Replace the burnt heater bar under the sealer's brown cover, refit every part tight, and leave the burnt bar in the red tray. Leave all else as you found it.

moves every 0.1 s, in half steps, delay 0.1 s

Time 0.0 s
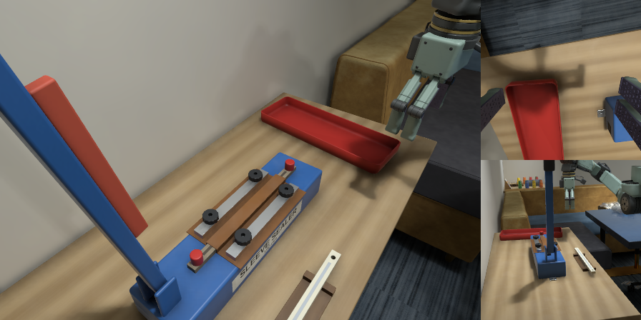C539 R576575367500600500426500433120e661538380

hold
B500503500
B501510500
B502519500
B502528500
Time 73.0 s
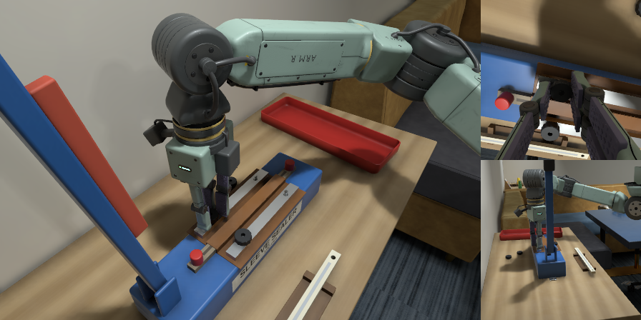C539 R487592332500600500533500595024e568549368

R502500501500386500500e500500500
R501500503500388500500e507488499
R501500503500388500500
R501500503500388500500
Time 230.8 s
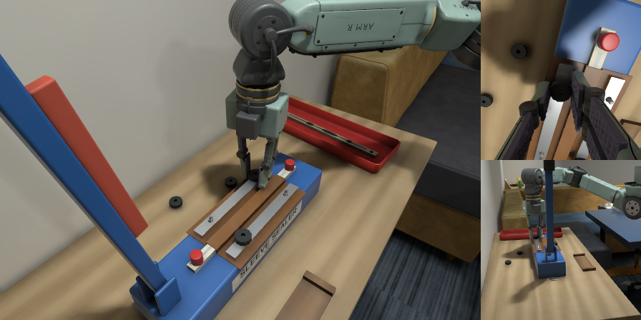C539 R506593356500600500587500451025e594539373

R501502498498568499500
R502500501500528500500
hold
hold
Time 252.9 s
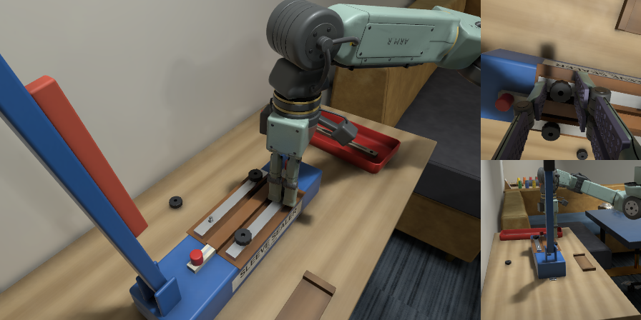C539 R518592346500600500466500406033e602549377

R500502500500430500500
R500500500500472500500
R500500500500492500500
hold
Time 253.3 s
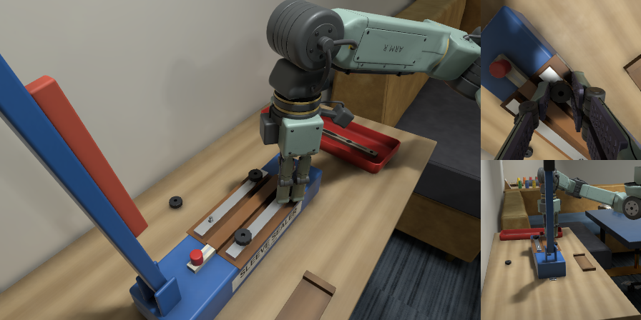C539 R518592347500600500518500402025e600554378

hold
R498500499500546500500
R498500499500592500500
R498500499500612500500
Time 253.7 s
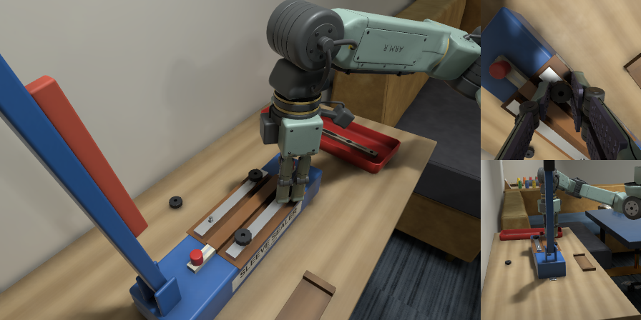C539 R518592346500600500506500400024e600553378

R500500500500614500500
R500500500500612500500e514456489
R500500500500612500500
R500500500500612500500
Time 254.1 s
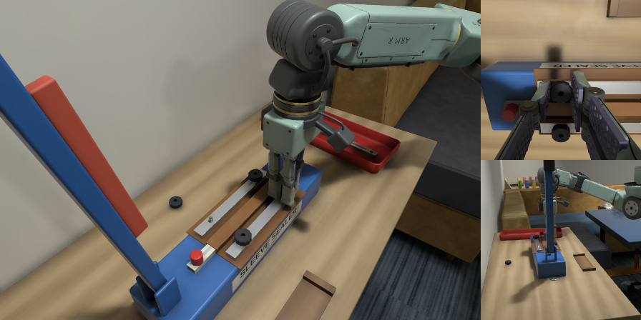C539 R518592346500600500430500428024e603545376

R500500500500612500500
R500500500500612500500e504488495
R500500500500614500500
R500500500500614500500e502500501
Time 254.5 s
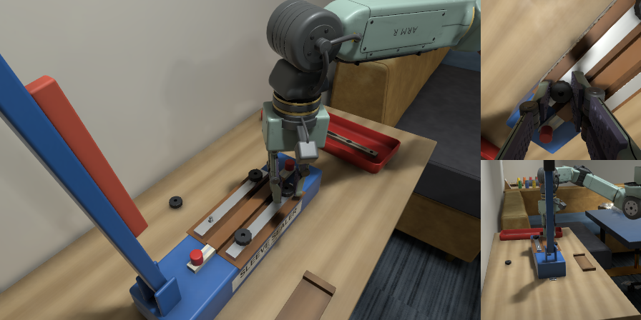C539 R518592346500600500400500502024e604539374

R502500501500614500500e502500501
R502500501500612500500e500510504
R502500501500614500500e503498499
R502500501500614500500e499504502
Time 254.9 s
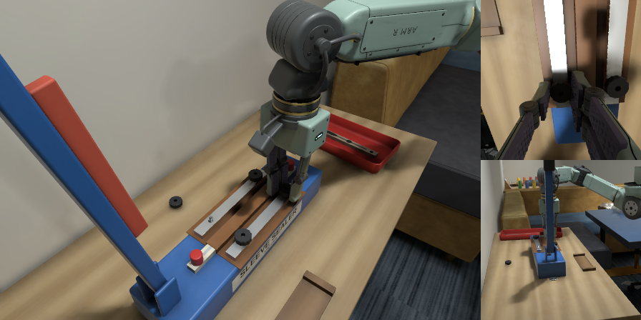C539 R518592346500600500434500575024e604539374

R502500501500612500500e500500500
R502500501498614499500e499506502
R503500499498612499500e501496498
R503500499498612499500e499504502
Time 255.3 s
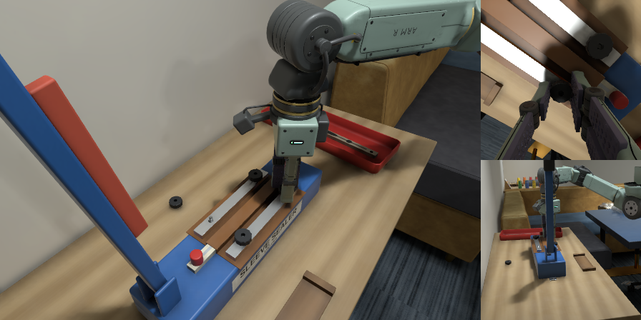C539 R518592346500600500512500599024e604539374

R503500499498614499500e500500500
R503500499498614499500e501508503
R503500499498612499500e503498499
R503500499498614499500e501506503
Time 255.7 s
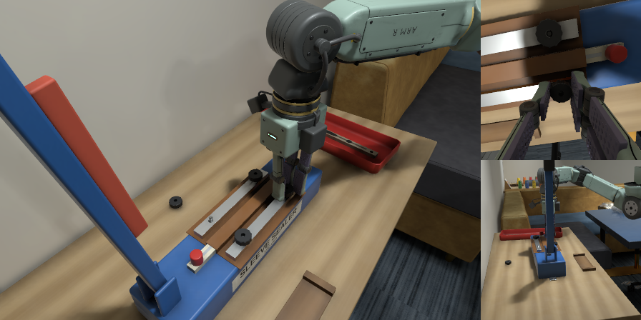C539 R518593347500600501581500558024e604538374

R503500499500612500500e502500501
R501500498500614500500e500510504
R501500498500614500500
R501500498497614501500e507476490
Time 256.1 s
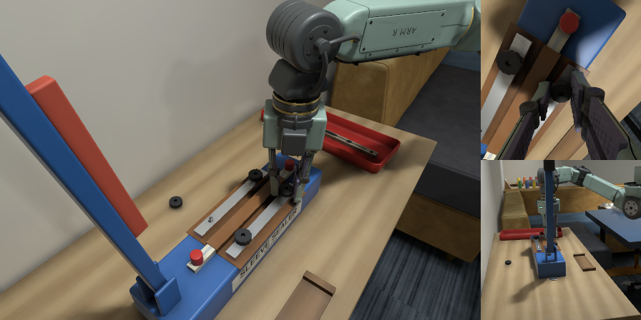C539 R518593347500600501598500479024e604539374

R501500498499602502510
R501500498500564500509
R501500498500526500500
hold
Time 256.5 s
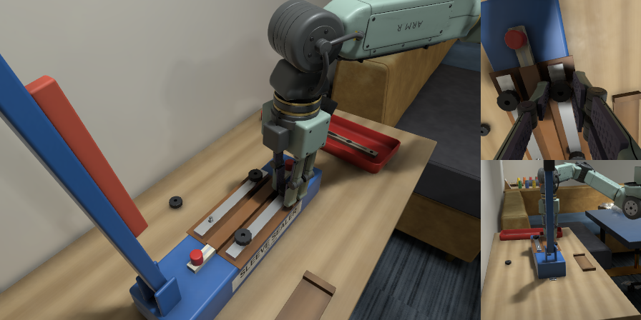C539 R518593346500600500562500421031e605533371

hold
hold
R499500502500452500500
R499500502500408500500e492544518
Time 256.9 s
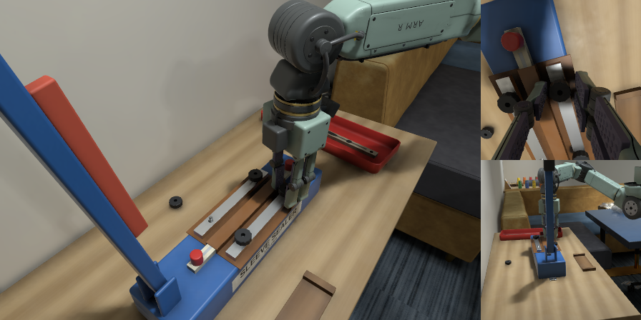C539 R518593346500600500563501422033e606533371

R500500500500390500500
R500500500500390500500
R501500498500386500500
R500500500500386500500
